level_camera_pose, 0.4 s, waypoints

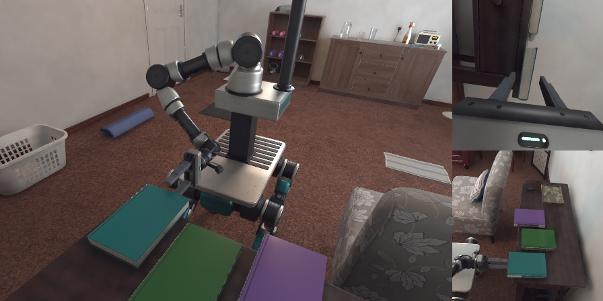R -146 547 625, -40 1 -91, 1 -100 -1, 66. Camera 1267, 3 53 85, 100 -6 0
R464637406460501409501400499066

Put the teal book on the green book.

R460637398459500409500400500066
